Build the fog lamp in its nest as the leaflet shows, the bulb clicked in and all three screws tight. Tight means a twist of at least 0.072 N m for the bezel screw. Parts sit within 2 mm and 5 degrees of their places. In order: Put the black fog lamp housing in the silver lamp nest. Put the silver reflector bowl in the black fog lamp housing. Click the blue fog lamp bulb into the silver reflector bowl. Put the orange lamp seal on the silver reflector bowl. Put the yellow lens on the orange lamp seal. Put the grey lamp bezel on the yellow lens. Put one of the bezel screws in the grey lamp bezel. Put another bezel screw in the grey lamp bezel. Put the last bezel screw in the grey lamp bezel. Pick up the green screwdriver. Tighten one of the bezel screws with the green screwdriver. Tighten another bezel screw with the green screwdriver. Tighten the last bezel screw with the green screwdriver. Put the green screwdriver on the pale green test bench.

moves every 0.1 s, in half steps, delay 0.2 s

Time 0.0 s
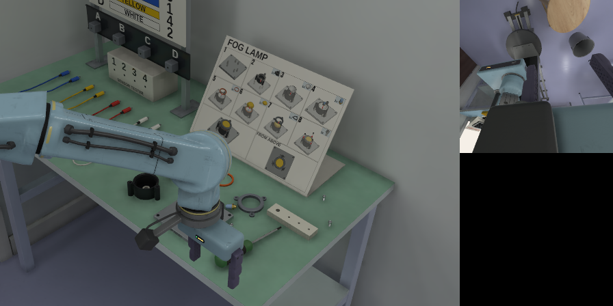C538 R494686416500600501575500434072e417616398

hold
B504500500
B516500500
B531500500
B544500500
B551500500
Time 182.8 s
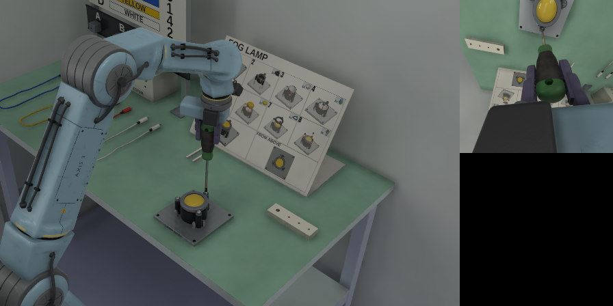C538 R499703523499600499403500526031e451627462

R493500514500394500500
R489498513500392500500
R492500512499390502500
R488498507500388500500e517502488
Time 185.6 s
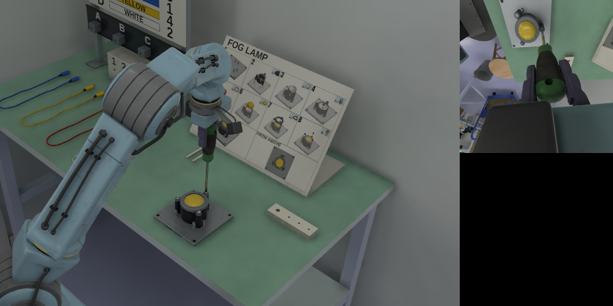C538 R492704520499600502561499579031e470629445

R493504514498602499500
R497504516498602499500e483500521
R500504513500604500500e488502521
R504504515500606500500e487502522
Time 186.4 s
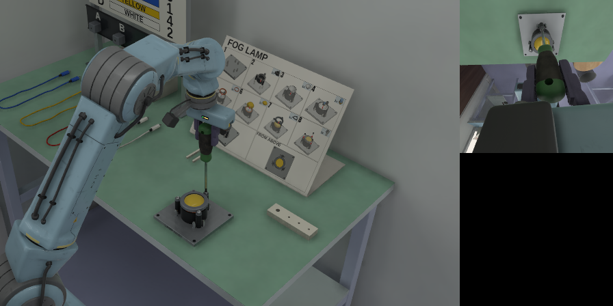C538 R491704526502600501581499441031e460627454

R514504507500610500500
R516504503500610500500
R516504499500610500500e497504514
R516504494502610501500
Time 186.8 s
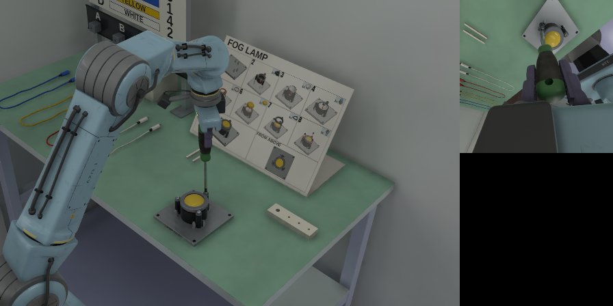C538 R494704527502600500511499401031e457628459

R516504490502612501500
R512504490500612500500
R509504491498610499500
R507504486500612500500
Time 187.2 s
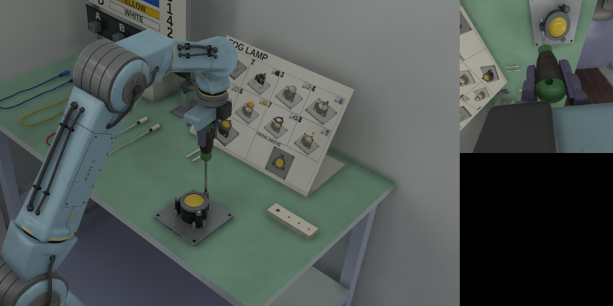C538 R497704526501600499434500425031e456628461

R501504485501610498500
R497504483501608498500
R499504488500578500500
R502504496499534502500
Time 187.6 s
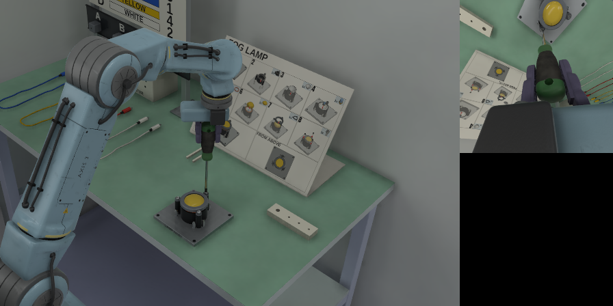C538 R499704524500600499400500498031e452628463

hold
hold
R500496500500494500500
R501490503500480500500e506500492
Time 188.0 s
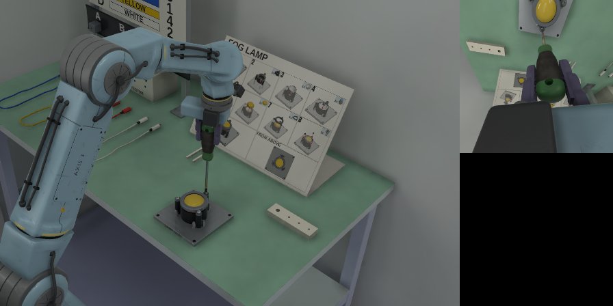C538 R499704522499600499405499532031e450627464

R500490509500446500500e512502493
R498494513500412500500e516504494
R497498514500396500500
R497498514499394502500
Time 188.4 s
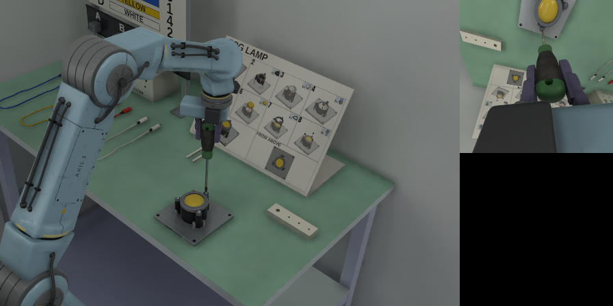C538 R499702523499600499401500512031e451628463

R493500514499392502500
R488500512500388500500
R486500506500388500500
R485498504500388500500
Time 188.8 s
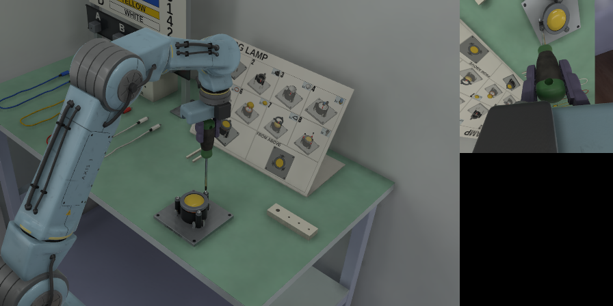C538 R498702526500600498423499436031e455629462

R487500505499390502500
R485500499500394500500e515498483
R485500495500394500500e515496478
R487498491500392500500
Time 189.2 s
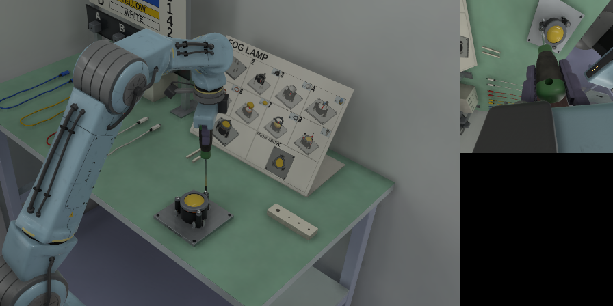C538 R495702528502600500498500400031e457628459

R487500489500392500500
R490500488500398500500
R493498488500400500500
R495500487500398500500
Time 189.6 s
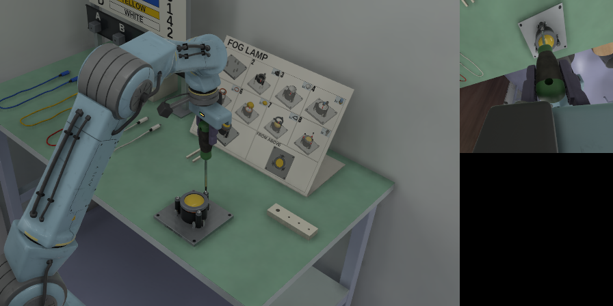C538 R492702526502600501572500430031e459627454

R499500484500398500500
R502500483500398500500e524504478
R504500487500398500500e527508477
R508500488500398500500e525508481
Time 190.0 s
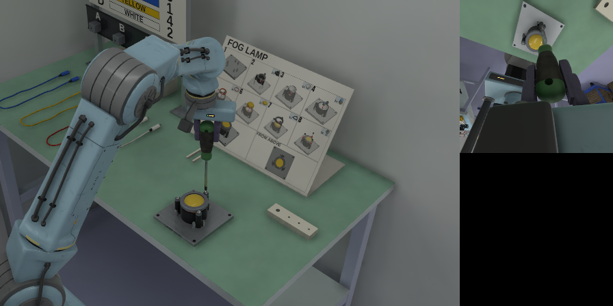C538 R490702523501600502600499501031e462627450

R508498488500398500500e526508484
R510500489500398500500
R513504491500400500500
R511508496500426500500
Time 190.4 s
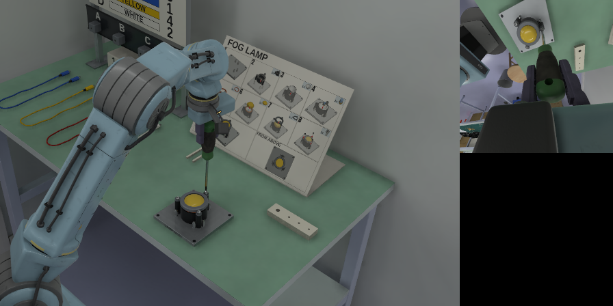C538 R492702520499600502570499572031e467628445

R504512500500468500500
R496508503500520500500
R492504503500566500500
R488502505500592500500
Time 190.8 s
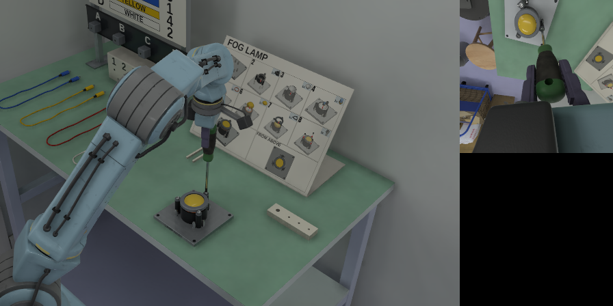C538 R494704519499600501524499597031e472631443

R489504508500600500500
R489504513498600499500e480494519
R493504514498598499500
R496504513500600500500
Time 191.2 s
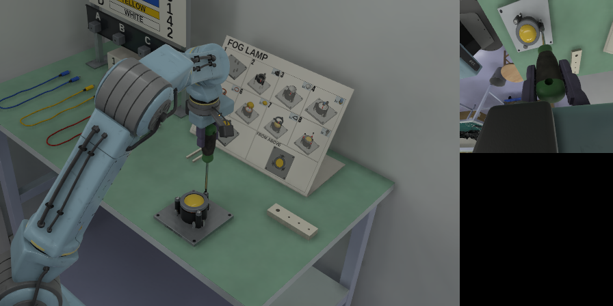C538 R492704520499600502576499565031e467628446

R499504515500602500500
R501504516500602500500
R504504515500606500500
R506504514500606500500
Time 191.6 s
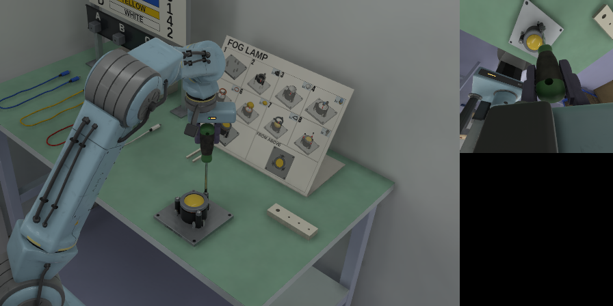C538 R490704523501600502600499496031e462627450

R509504513500604500500e494506522
R512504512500606500500
R515504510500610500500
R513504506501610498500
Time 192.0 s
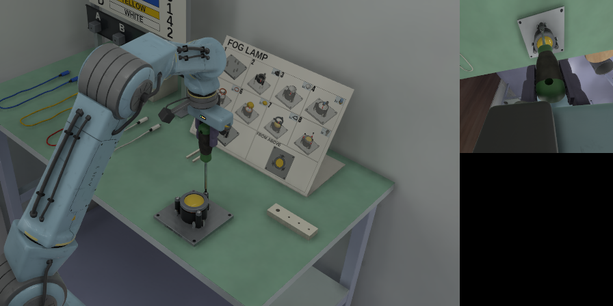C538 R492704526502600501567499426031e459628455

R514504503501608498500
R519504498502610501500
R516504494502608501500
R512504493501610498500e493502510
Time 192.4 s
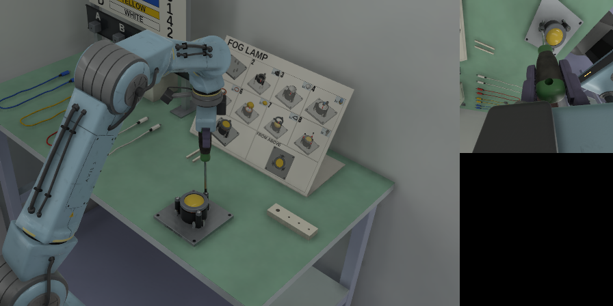C538 R495704527502600499489499401031e457628460

R509504491501608498500
R512504490500608500500
R508504488500610500500
R504504487500608500500
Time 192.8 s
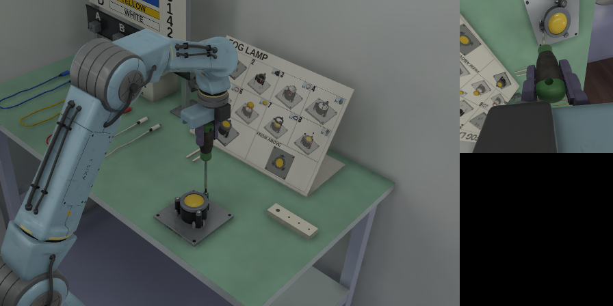C538 R498704526501600498420500440031e454628462

R500504487501606498500
R498504490501576498500
R497504496501532498500
hold
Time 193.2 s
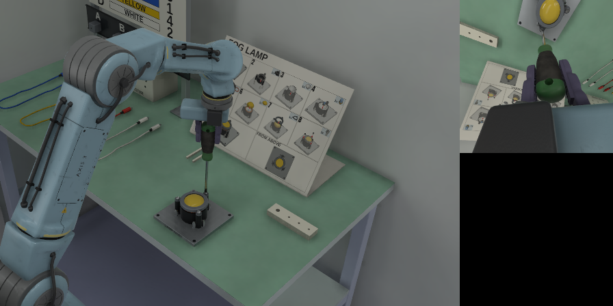C538 R499704523499600498402499519031e451628464

hold
R502496501502492501500
R502490501502480501500
R501490507500446500500
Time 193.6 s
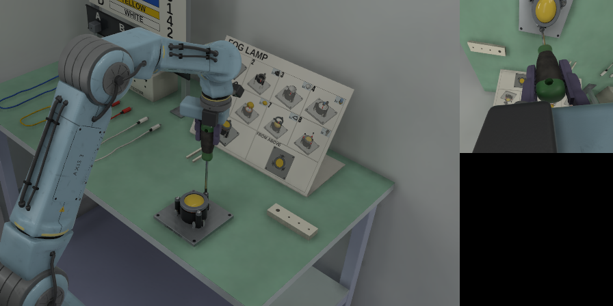C538 R498704522499600498405500533031e450628464

R500494513500410500500e521504494
R498498517499394502500
R498498513499394502500
R491500513500394500500
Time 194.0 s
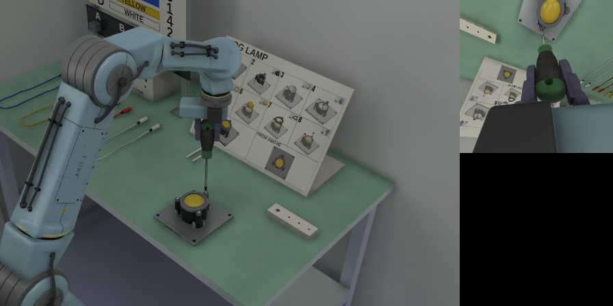C538 R498702524500600499400500493031e452628463

R488500512500390500500
R486500506500388500500
R486500506499386502500
R486500506497390501500
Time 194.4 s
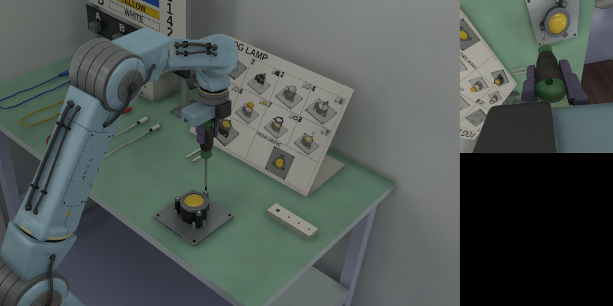C538 R497702527501600499438500422031e455628461

R482500500498392499500e514498480
R483500494500394500500e512494475
R488498488502392501500
R490500493499392502500
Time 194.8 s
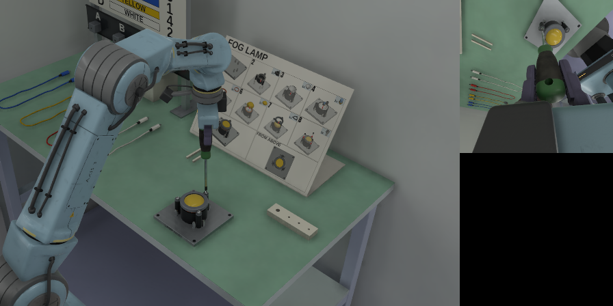C538 R493703528502600499518499402031e457628458

R490500488500398500500
R491500487500398500500
R494498484500398500500
R498500486500398500500
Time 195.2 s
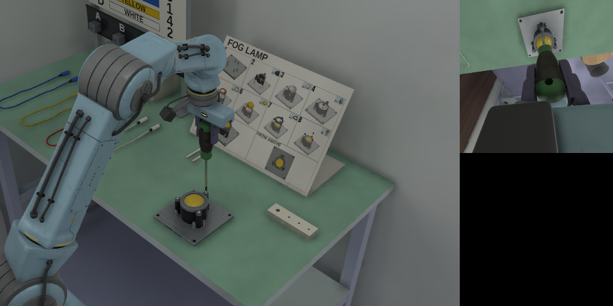C538 R491703526501600501584499445031e459627454

R501500485500396500500e523504476
R505498485500398500500
R509500487500398500500
R508500488500398500500
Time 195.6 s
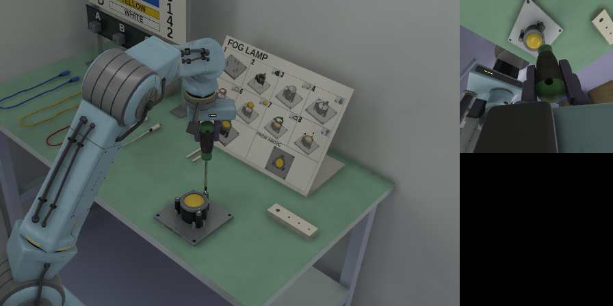C538 R490702522501600502598499521031e463627448

R510500489500398500500
R514502494499398502500
R512508497499426502500
R504512500500468500500
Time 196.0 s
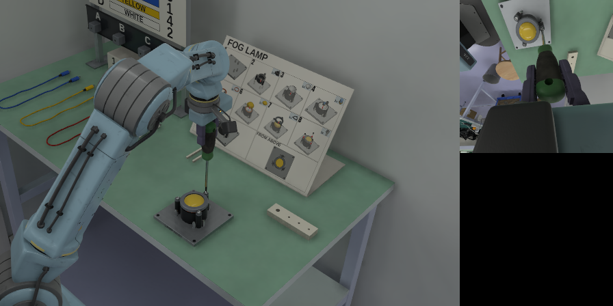C538 R492702519499600502555499584031e468628444

R496508500501520498500e502500501
R492504503500566500500
R488504505500592500500
R488504510498598499500
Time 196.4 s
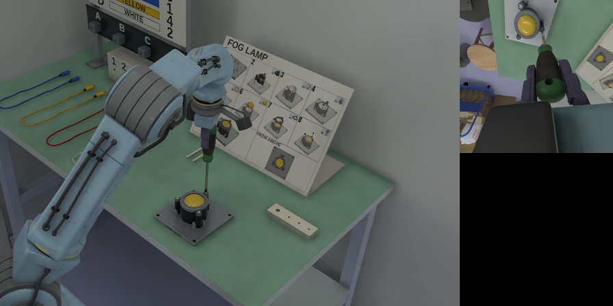C538 R493704519499600501531499595031e471630444

R489504513498600499500
R494504513500602500500
R496504513500602500500
R499504515500604500500
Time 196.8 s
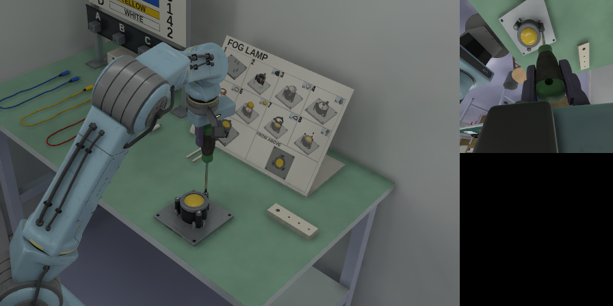C538 R491704521500600502587499550031e465628447

R500504518498606499500e487502522
R503504517498604499500
R509504513500604500500
R507504512501606498500
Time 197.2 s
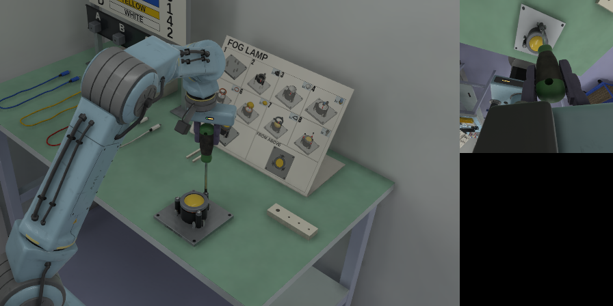C538 R490704524501600502596499474031e461627452

R511504510501608498500
R516504508500610500500
R517504506500610500500
R517504502500610500500
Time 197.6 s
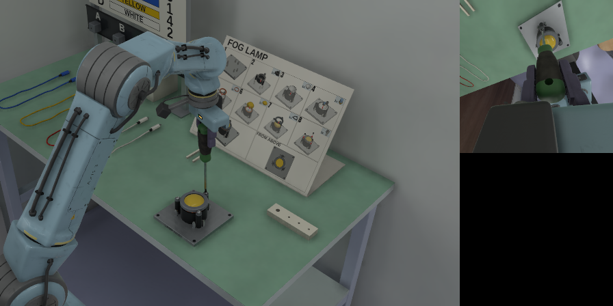C538 R492704527502600500548499413031e458628457

R514504498501610498500e494504513
R513504495501610498500
R515504492500612500500
R514504489500614500500
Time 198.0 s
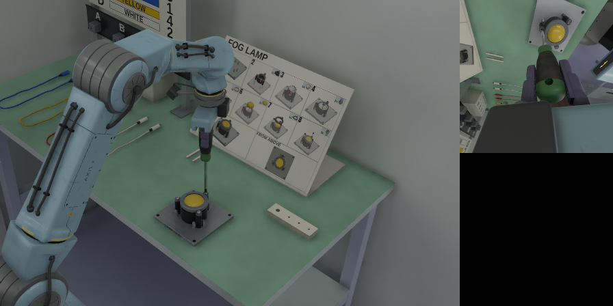C538 R496704527502600499468500405031e456628461

R511504487500614500500
R503504488499610497500
R500504487499608497500
R499504484501604498500
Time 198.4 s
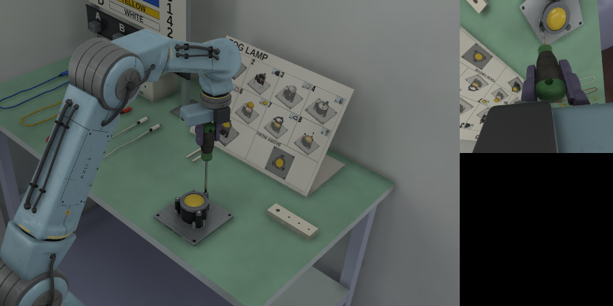C538 R498704525500600498407499463031e453629463

R501504489502566501500
R499504497500524500500
hold
hold
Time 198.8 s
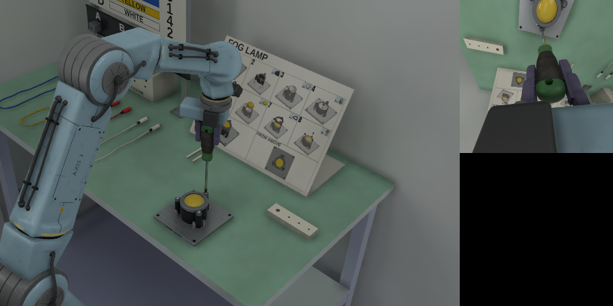C538 R499704522499600499405499530031e449627464

R500496500500494500500
R501490503500480500500e510498494
R500490509500446500500
R502494514499410502500
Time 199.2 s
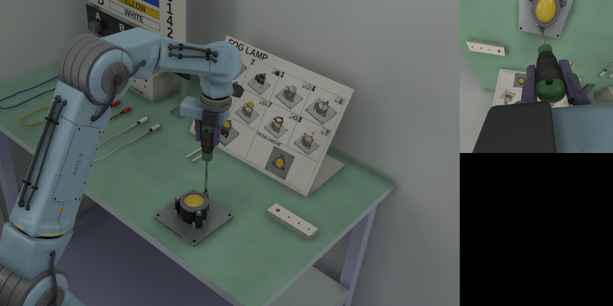C538 R498704522499600499405500531031e449627464

R499498515499394502500
R494500513500390500500
R491500513500390500500
R489500513499386502500
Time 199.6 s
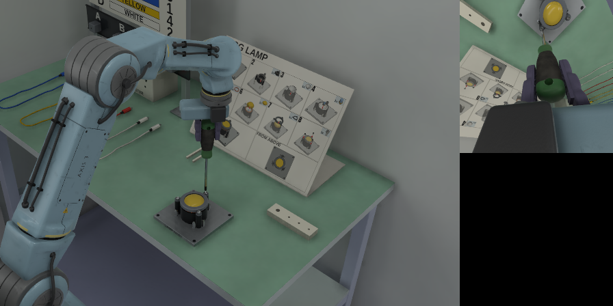C538 R498703525500600498404499471031e453628463

R489500508499386502500
R485498504500390500500
R483498503500390500500e511498481
R483500498500392500500e514498480
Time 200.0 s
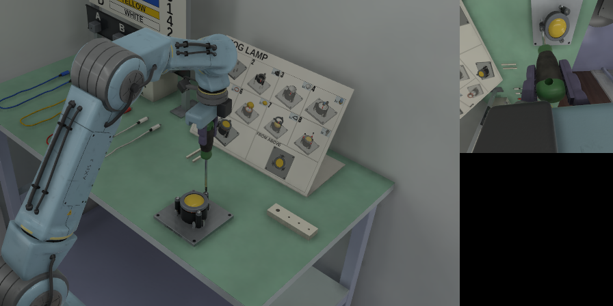C538 R496703527501600499459499409031e455628461

R486500493500392500500
R486498493500394500500
R486500493498396499500
R493500488500396500500
